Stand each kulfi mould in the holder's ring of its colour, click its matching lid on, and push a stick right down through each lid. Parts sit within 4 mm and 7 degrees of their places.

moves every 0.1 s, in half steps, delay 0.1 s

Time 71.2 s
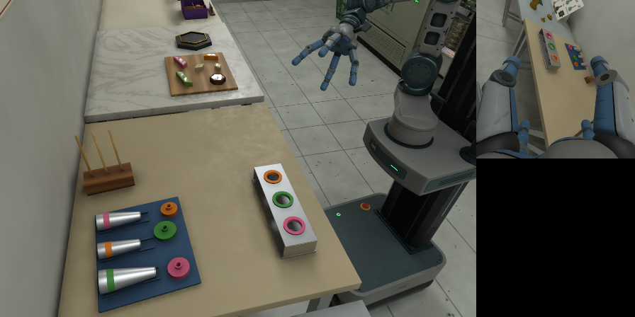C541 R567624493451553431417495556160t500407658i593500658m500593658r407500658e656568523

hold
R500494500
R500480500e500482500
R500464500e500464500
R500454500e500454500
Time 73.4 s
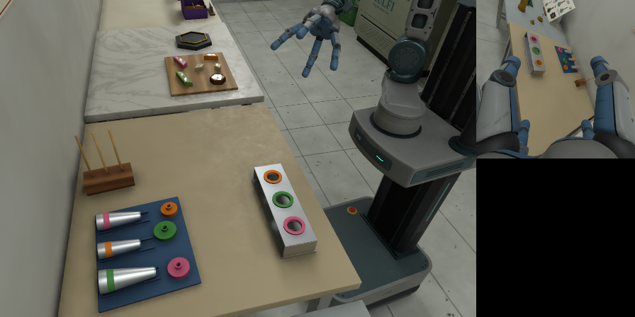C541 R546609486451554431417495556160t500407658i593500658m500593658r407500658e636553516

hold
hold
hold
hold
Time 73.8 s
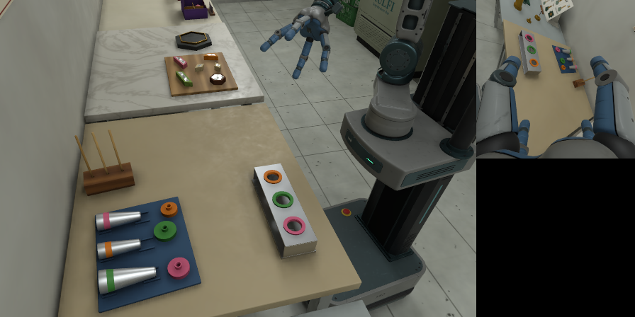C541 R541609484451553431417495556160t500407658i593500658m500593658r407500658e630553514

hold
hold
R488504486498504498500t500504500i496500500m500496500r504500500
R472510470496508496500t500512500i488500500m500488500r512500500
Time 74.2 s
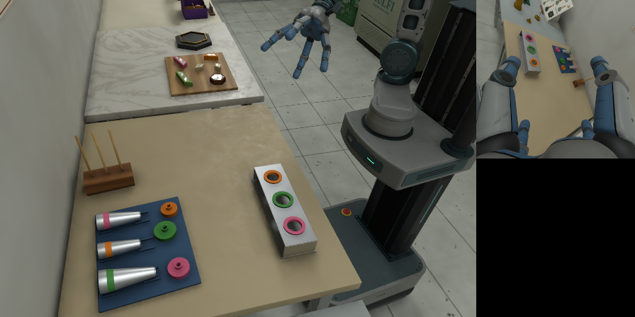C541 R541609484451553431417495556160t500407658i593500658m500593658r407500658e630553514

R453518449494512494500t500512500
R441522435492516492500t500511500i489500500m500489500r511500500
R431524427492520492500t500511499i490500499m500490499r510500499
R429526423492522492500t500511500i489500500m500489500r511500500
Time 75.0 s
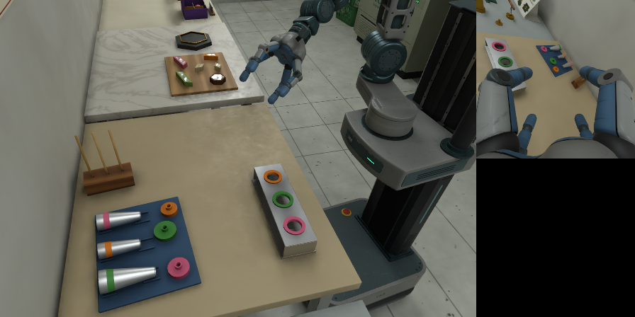C541 R517618458442553438433512573116t500434658i569500658m500569658r431500658e615553515

R427526419490524492500t500512500i489500500m500489500r511500500
R427526419490522490500t500512500i489500500m500489500r511500500
R425526419488522490500t500512500i488500500m500488500r512500500
R425526419488524492500t500505500i488500500m500488500r512500500e417520437
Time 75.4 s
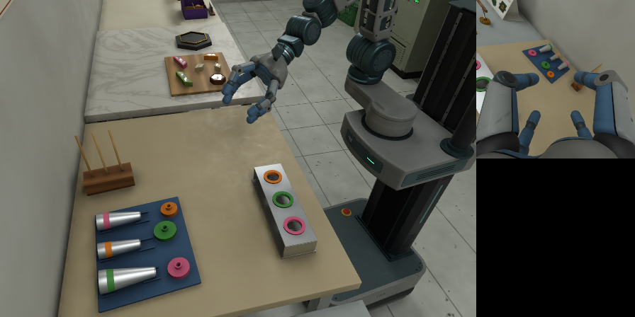C541 R501623441436553444446522582089t500448658i556500658m500556658r444500658e597554508

R425528419490524492500i499500500m500499500r501500500e423526431
R427528421490524490500t500508498i490500498m500490498r510500498
R425526419490524490500t500503500i496500500m500496500r504500500
R425526419488524490500t500507498i487500497m500487497r513500497
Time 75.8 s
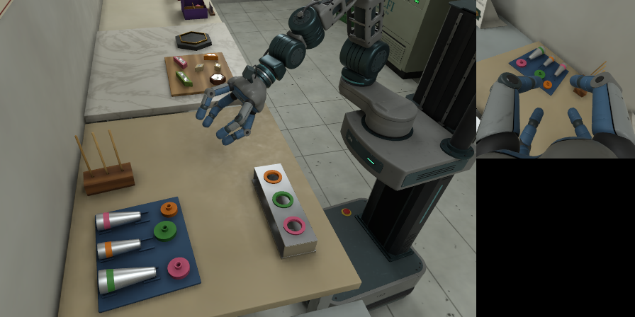C541 R485629424431554451462532587074t500455657i548500658m500548658r452500658e580558494

R427526419488524490500t500499500i500500501m500500501r500500501
R425528421490524490500t500498500i501500500m500501500r499500500
R423528421490524492500t500497501
R425528419490522492500t500498501
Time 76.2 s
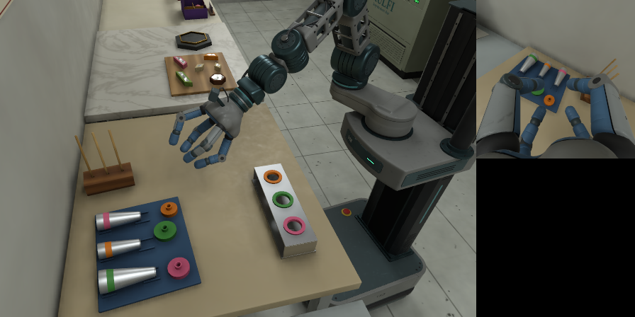C541 R470635407428556458480541589064t500459657i542500657m500542657r458500657e564565476

R425526419488522490500
R425526421488522490500e437558411
R425528421490522492500e438566407
R425528421490522492500e440568405
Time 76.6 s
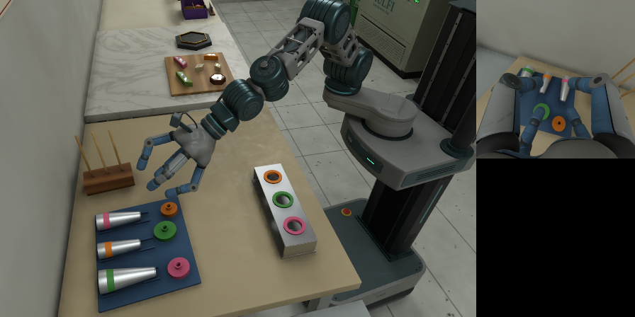C541 R454640390426558465498549587068t500457657i543500657m500543657r457500657e551576458

R429526425490520492500
R435524433492518492500
R449516449494514494500
R465512467494510498500
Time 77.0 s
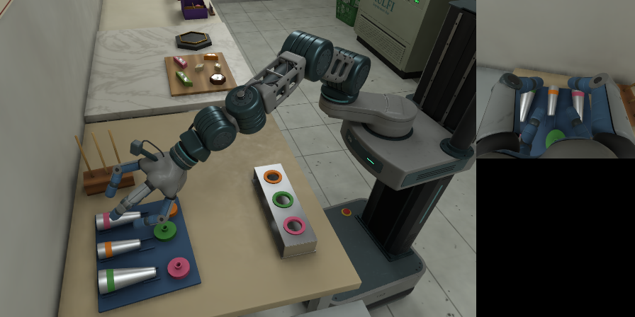C541 R439646374426561472514554583068t500457657i543500657m500543657r457500657e539589438

R482504484496506500500
hold
R500500500
hold
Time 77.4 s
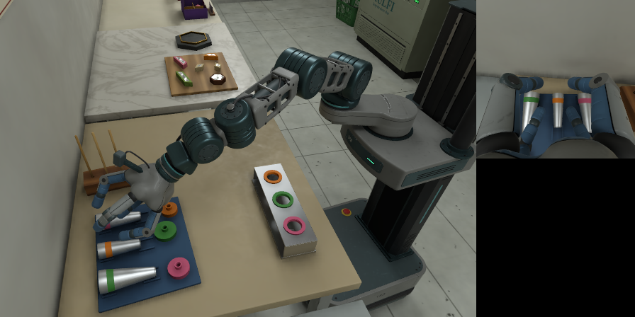C541 R435647370426562474518556581068t500457657i543500657m500543657r457500657e536594432

R498502500
R490514498
R478530496
R462550495500502500500
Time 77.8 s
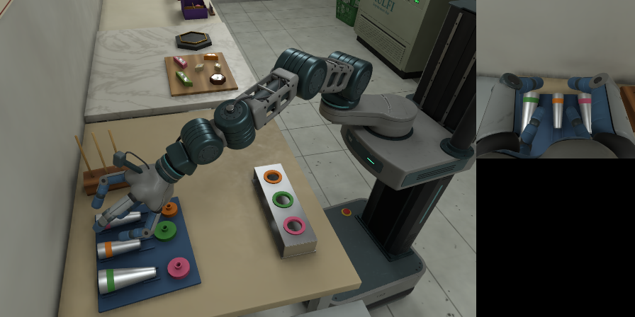C541 R434648370425562474518556581068t500457657i543500657m500543657r457500657e536595431

R454564493
R456566493500502502500
R462560495500502502500
R474548496
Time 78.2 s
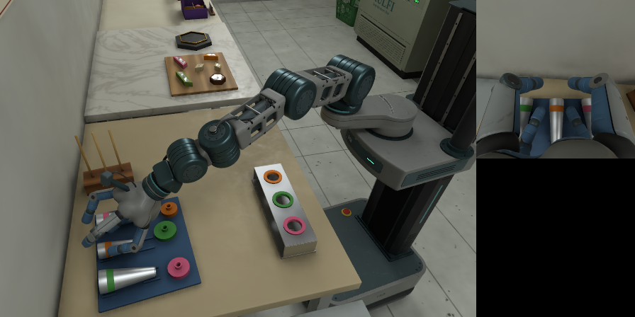C541 R425661368425562476519555581068t500457657i543500657m500543657r457500657e530606426

R486538496t500505500i496500500m500496500r504500500
R494522498
Rt500505500i496500500m500496500r504500500
R500502500t500505500i496500500m500496500r504500500
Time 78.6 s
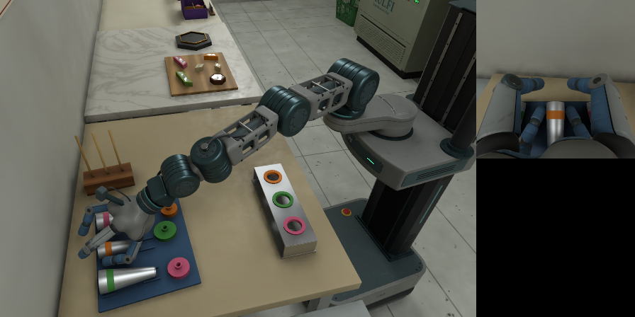C541 R421669367425561476520556581062t500460658i541500657m500541657r459500657e528614423

Ri496500500m500496500r504500500
Rt500501500i499500500m500499500r501500500
Rt500502499i497500499m500496499r504500499
hold
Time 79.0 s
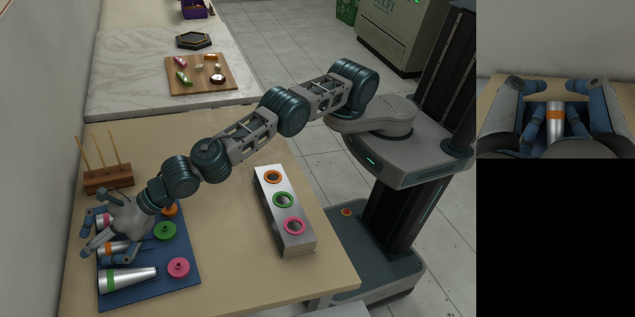C541 R421669367425561476519556581053t500465657i536500657m500537657r463500657e528614423

Rt500503499i496500499m500495499r505500499
hold
R502492502
R508476502
R518452506
R528430510e516444524
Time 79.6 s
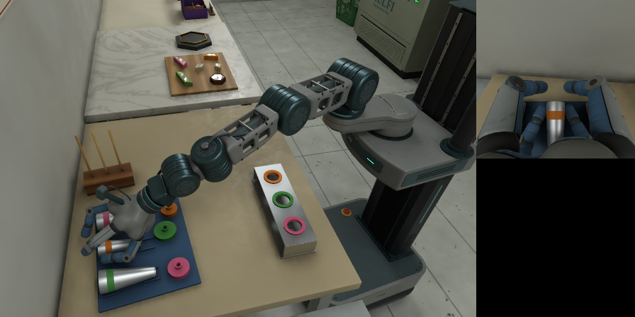C541 R422667368425561476519556581050t500467656i533500656m500537657r463500657e529612423

R542420513e527436534
R560422521
R576432529500498498500
R585448541502496494500
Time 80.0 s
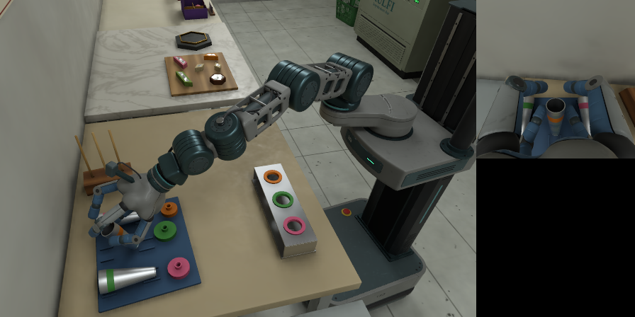C541 R431652371424561476519556581050t500467656i533500656m500536657r463500657e534598430

R589462549504494492500
R591470551504492492500
R591472553504490492500
R591476553504490492500
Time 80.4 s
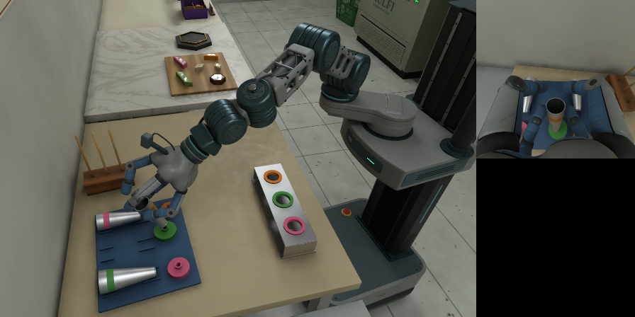C541 R449643380428564474517554582050t500467656i533500656m500536657r463500657e546582445

R593480553504490492500
R593482553504490492500
R593482555506490490500
R593486555506490490500
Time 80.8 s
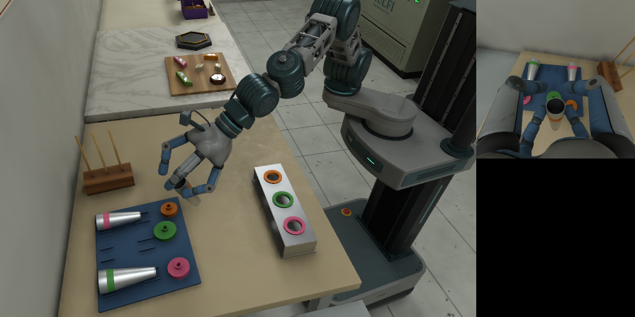C541 R469638391432567470513551585050t500467656i533500656m500536657r463500657e558570460

R593488555504492492500
R593490555504492492500
R595492552506490490500
R595496552506490490500
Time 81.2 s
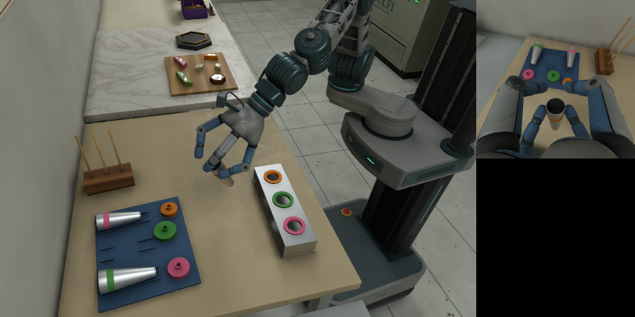C541 R489635403438571468510548587050t500467656i533500656m500536657r463500657e571561475

R593498555504490492500
R593500555504490492500e563484569
R593502555504490492500
R595504554504490490500
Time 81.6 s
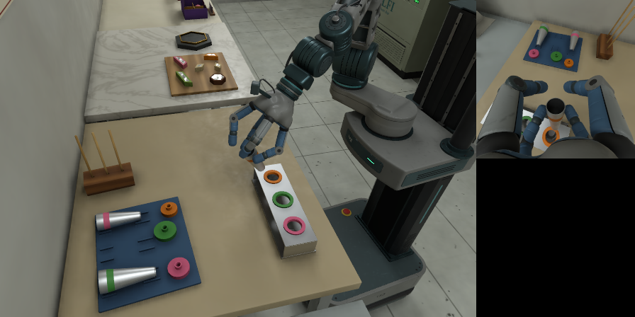C541 R508635415444575465506545589050t500467656i533500656m500536657r463500657e584556489

R591506551504490490500
R585508549506490492500
R573508541504492494500
R552508529504496494500
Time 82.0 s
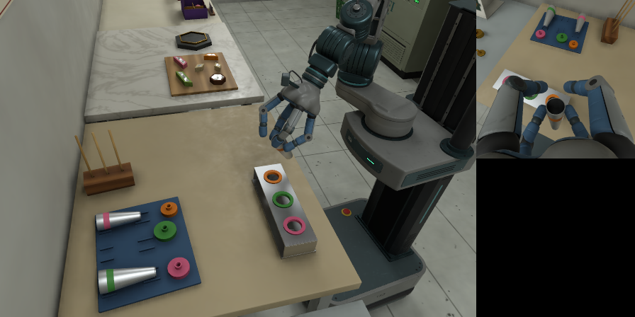C541 R528636426451579464502543590050t500467656i533500656m500536657r463500657e595553503

R530506518502498496500
R512502508
hold
hold
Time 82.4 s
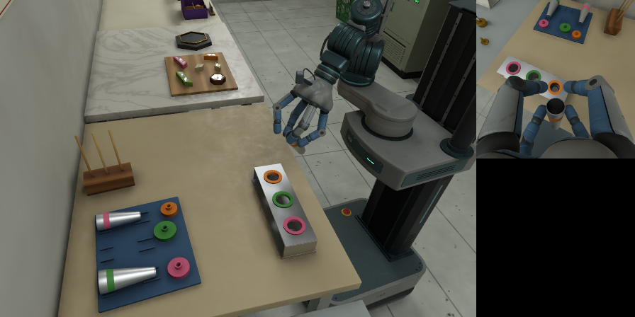C541 R535637430453580464501542591050t500467656i533500656m500536657r463500657e600553509

hold
hold
hold
R488502490498500502500
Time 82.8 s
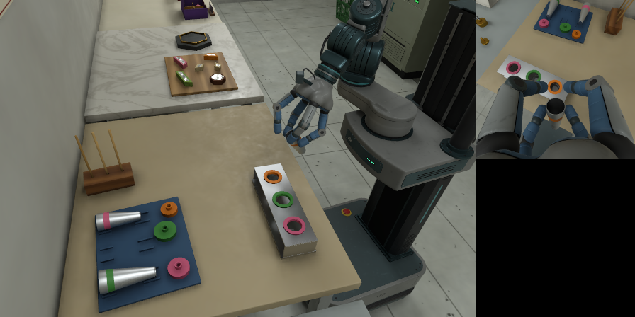C541 R535637430453581464501542591050t500467656i533500656m500536657r463500657e599553509

R474506476496500504500
R455510463494500508500
R441512453490500512500
R435514447488500514500
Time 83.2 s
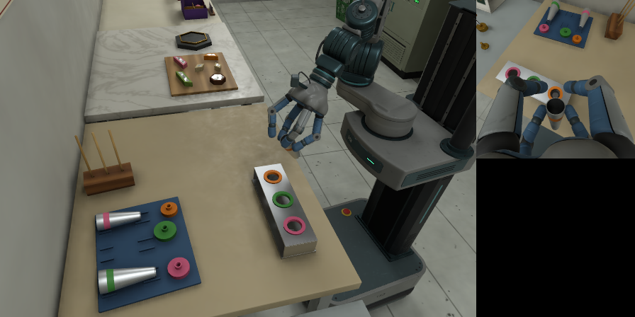C541 R530638426451578462500544590050t500467656i533500656m500536657r463500657e596553504

R437516449490500514500
R457522465492500510500
R480530484494500506500
R504534504496498504500
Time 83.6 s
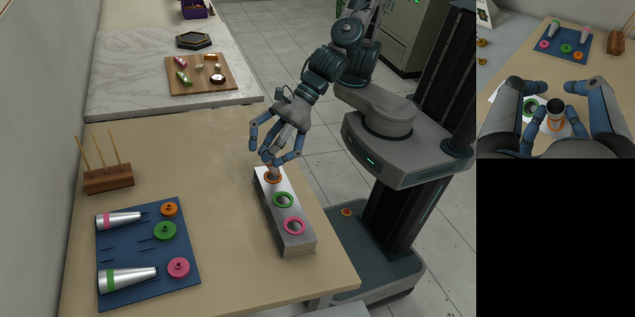C541 R518642416445571457496550587050t500467656i533500656m500536657r463500657e588555493

R518534514
R526528520
R526524522
R522522516
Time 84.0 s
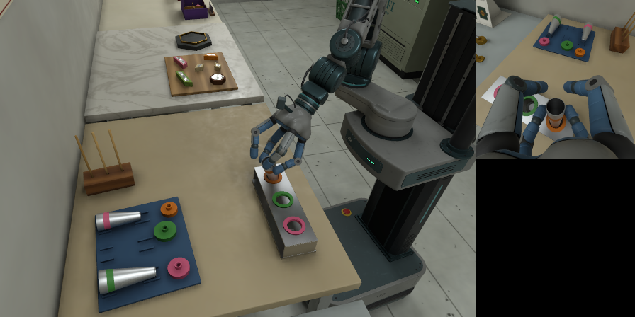C541 R520649418444569455494551586050t500467656i533500656m500536657r463500657e588556491

R514520512
R506520506
R502520502
R500512500
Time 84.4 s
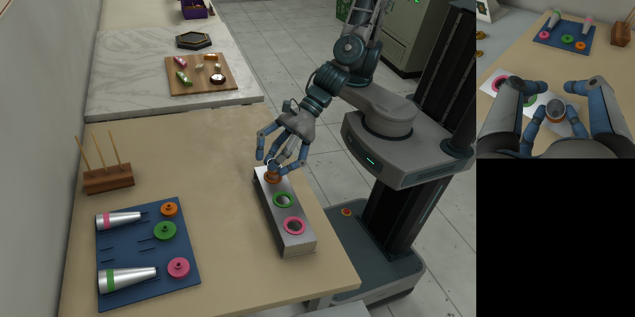C541 R524653420444569455494551586050t500467656i533500656m500536657r463500657e588556491

hold
Rt500498501i502500501m500499500r501500500
hold
Rt500491501i509500501m500506501r494500501
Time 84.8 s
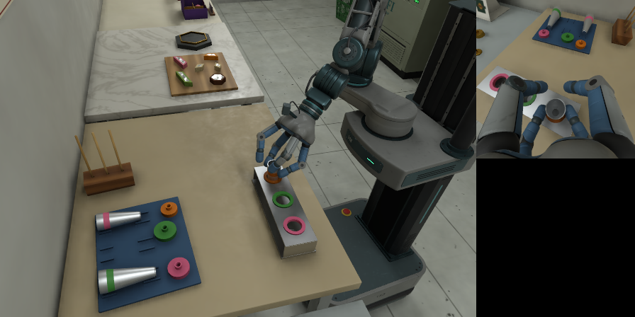C541 R524654420444569455494551586050t500467657i533500656m500536657r464500657e588557490

Rt500489501i511500501m500510501r490500501
Rt500491500m500511500r489500500
R500496498i505500500m500506500r495500500
R500492500m500501500
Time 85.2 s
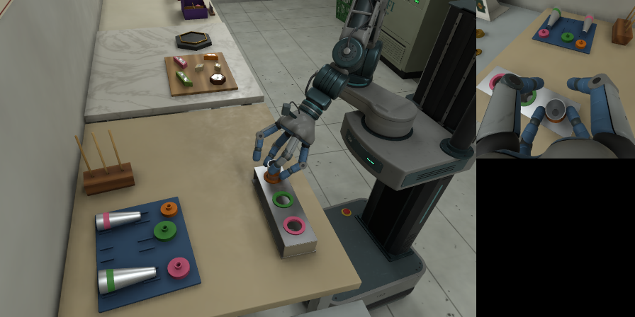C541 R524655420444569455494551586068t500457658i543500657m500544658r456500658e588557490

R508480506r502500500
R512466514500502500500t500497500i503500500m500501500r499500500
R500446510
R476438500500504500500t500498500
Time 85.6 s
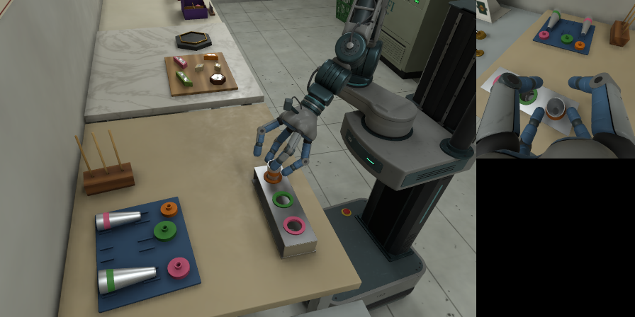C541 R525650422443569455495551586072t500455657i545500657m500545658r455500658e590555494

R438456483500506500500
R408482471500510502500
R391502466500510502500
R391512466498510502500e439528439
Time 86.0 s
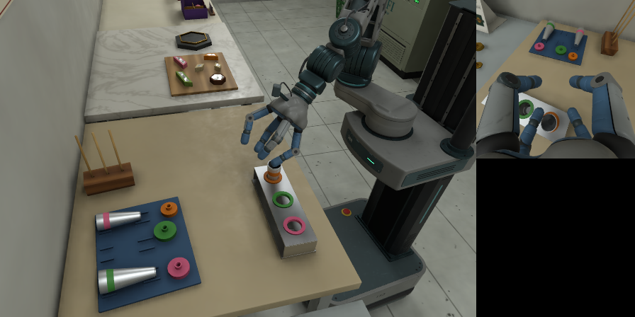C541 R514641419441569458498551586075t500453657i547500657m500547658r453500658e587555493

R393514468498510504500
R393516468498510504500
R393520464498510502500
R393522466498510502500
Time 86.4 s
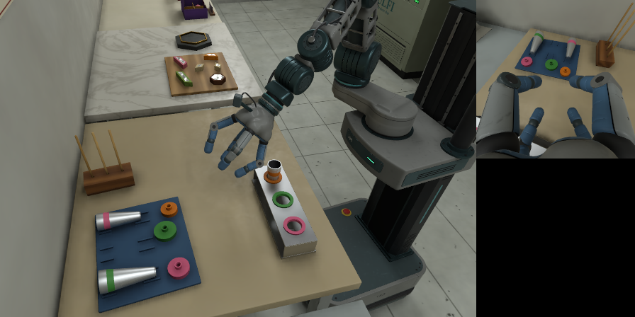C541 R491644412438568462504551586075t500453657i547500657m500547658r453500658e573561480

R395520468498510504500
R393520466498510504500
R393522466500510504500
R395522466500510504500
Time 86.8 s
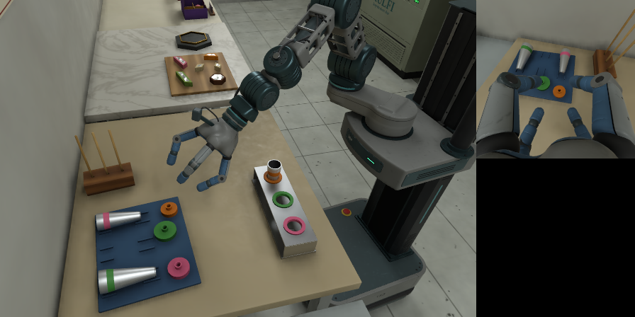C541 R468648404435567466510552585075t500453657i547500657m500547658r453500658e558570469

R395522466498510504500
R393522466498510504500e431566447
R393522466498510504500
R395520466498510504500
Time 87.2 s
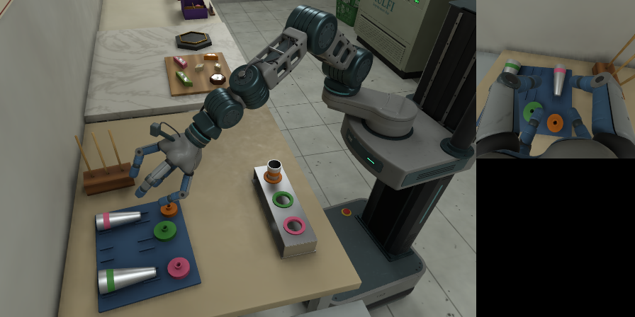C541 R446653397431567471515552584075t500453657i547500657m500547658r453500658e543582457

R399518468498510502500
R409516469498510502500
R430512477
R454508483500504504500
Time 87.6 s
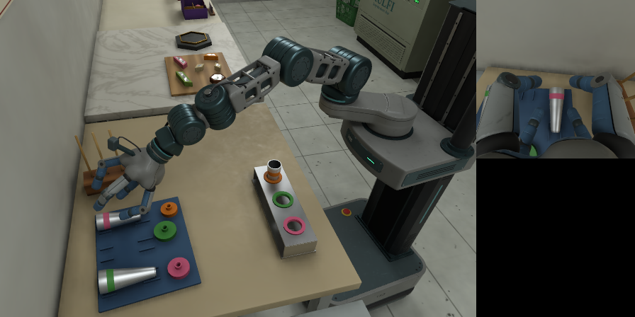C541 R424657390429566475521553582075t500453657i547500657m500547658r453500658e529596444

R476502492
hold
hold
hold
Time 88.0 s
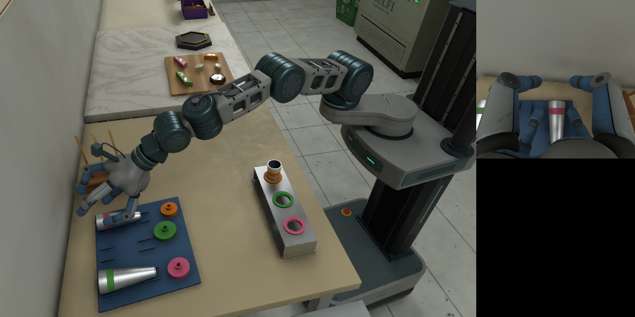C541 R418657388428565476521553582075t500453657i547500657m500547658r453500658e526601440

R494512500498502500500
R488524500
R484536498500502502500
R486538498500502502500
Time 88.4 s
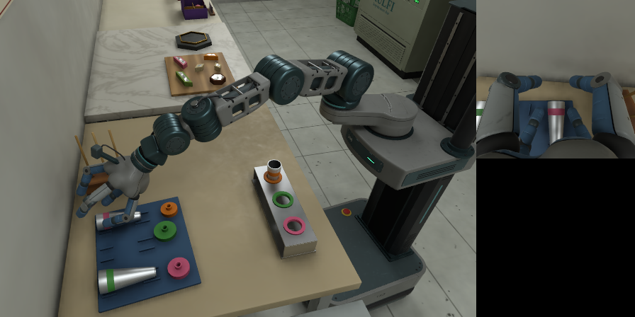C541 R417660388428565477522554581075t500453657i547500657m500547658r453500658e525603439

R490534498
R492526500t500505500i495500500m500494500r505500500
R496516500
R500508500t500505500r505500500
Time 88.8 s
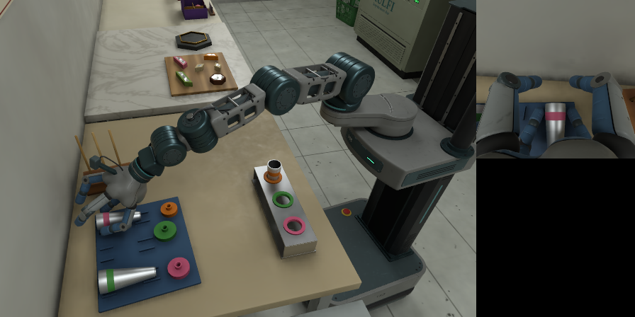C541 R414667388427564477523554581074t500454657i547500657m500546658r454500658e523609437

Rt500505500i495500500m500495500r505500500
R500502500500502500500t500501500i498500500m500497499r503500499
Rt500502499i496500499m500495498r505500498
hold
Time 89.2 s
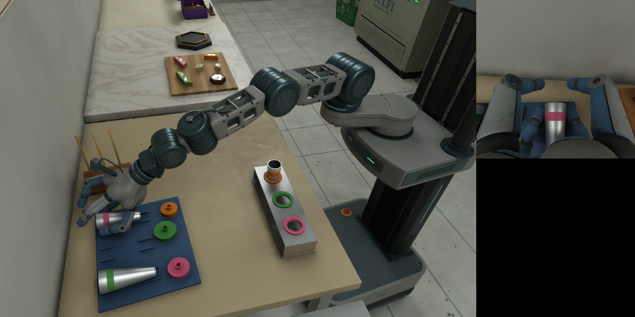C541 R414668388427564477523554581062t500460657i541500657m500541658r458500658e523610437

Rm500496499r504500499
hold
hold
R506482502
R514460506e512470516
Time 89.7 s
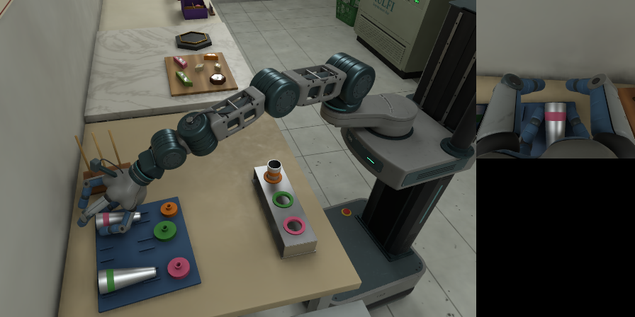C541 R414668388427564478523554581061t500461656i538500656m500541657r459500657e523610436

R524434510e520452524
R534420511
R550416513
R568422517500498500500
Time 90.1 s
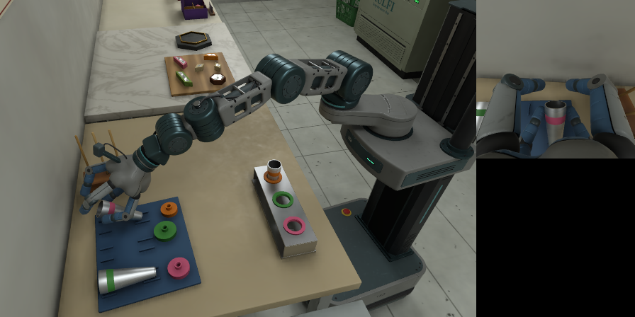C541 R419656390426564478523554581061t500461656i538500656m500540657r459500657e527600441

R582436515500496498500
R594450508502492496500
R602464500504488494500
R604470498504486492500
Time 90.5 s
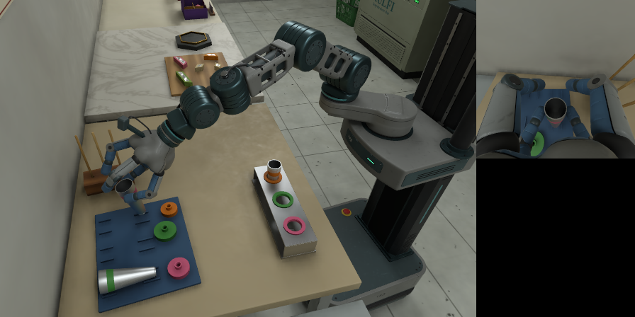C541 R436642392427564475521554581060t500461656i538500656m500540657r459500657e539584450

R606474498504486492500
R606476496504486492500
R608480494506486494500e563462537
R606484496506486494500
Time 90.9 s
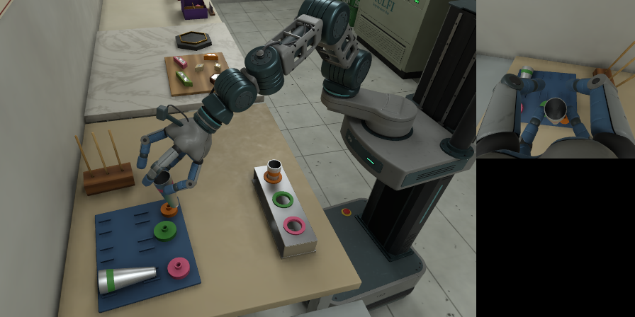C541 R458637392433568470514552585060t500461656i538500656m500540657r459500657e552572458

R608486496504484492500
R608486494504484492500
R608490494504486492500
R608492494504486492500
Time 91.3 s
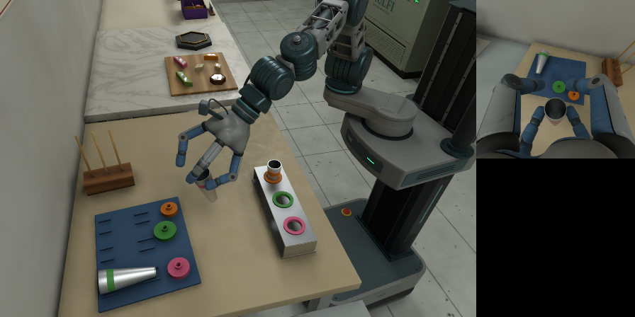C541 R481633391439571465507548587060t500461656i538500656m500540657r459500657e564565466

R608494496504484492500
R610496496506484492500
R610500494506486492500
R610502494504486492500
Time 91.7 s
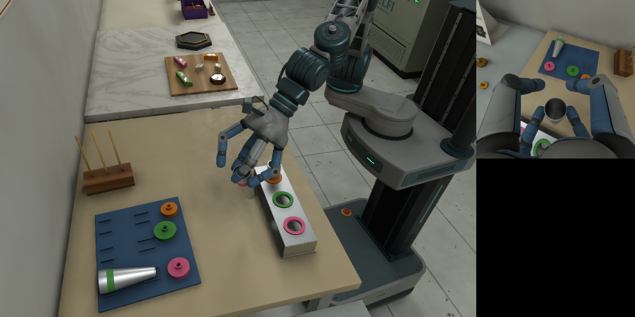C541 R504632391446575461499546589060t500461656i538500656m500540657r459500657e574559473

R608504494504484494500
R606506496504484494500
R602508494504486492500
R592510497504488494500e524498516
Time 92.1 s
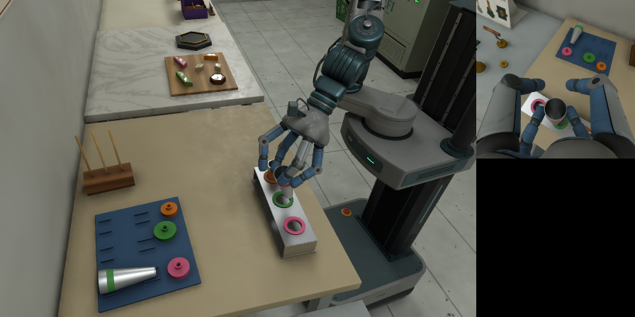C541 R527633390454578458491544589060t500461656i538500656m500540657r459500657e581556479

R570508497504490496500
R546506499504494496500
R522502498502496496500
hold
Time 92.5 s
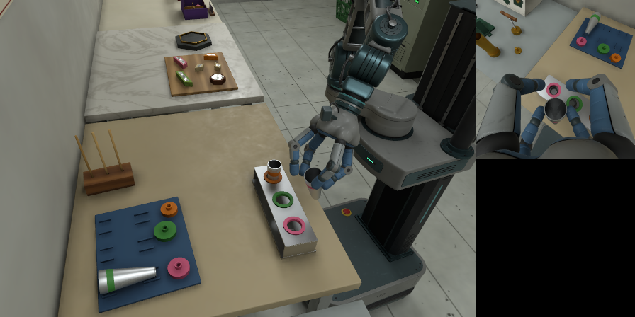C541 R543634390459580457487542590060t500461656i538500656m500540657r459500657e585555482

hold
hold
hold
hold
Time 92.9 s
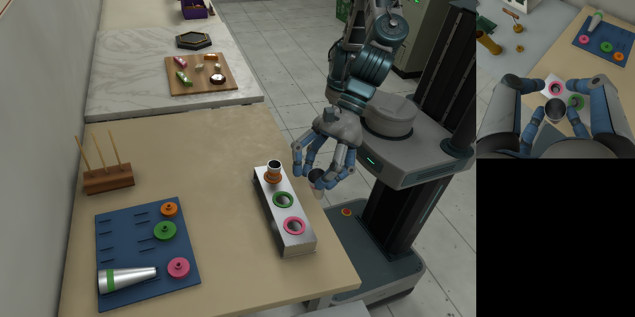C541 R543634389460581456486542590060t500461656i538500656m500540657r459500657e585555482

hold
hold
hold
R488502488496500504500
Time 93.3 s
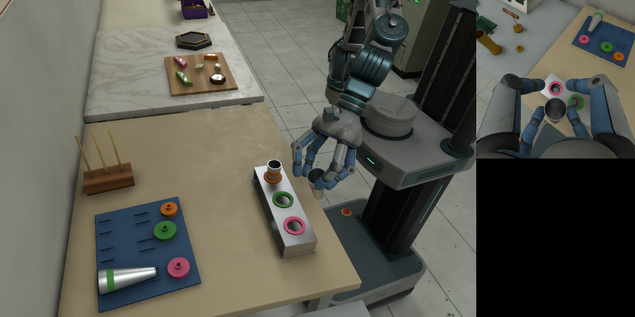C541 R543634389460581456486542590060t500461656i538500656m500540657r459500657e585555482

R474504472494500506500
R457506455490500510500
R447508443486500514500
R449514447486500514500
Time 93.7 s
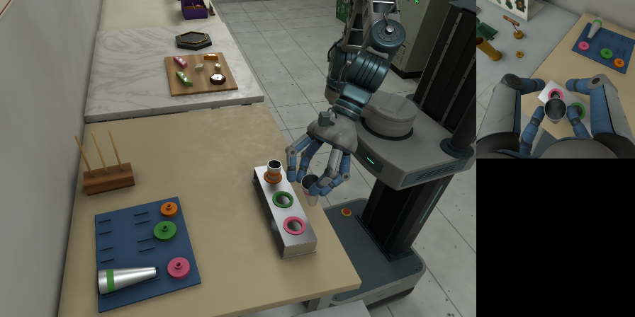C541 R538635384457577453485545588060t500461656i538500656m500540657r459500657e584556477

R459518457488500510500
R480528480492500506500
R498538500
R512542514498500502500
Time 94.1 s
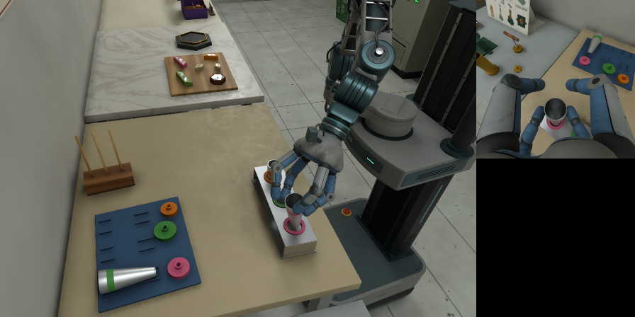C541 R530639375452570447481550584060t500461656i538500656m500540657r459500657e580560469

R516540518
R514532516
R510528512
R506524506
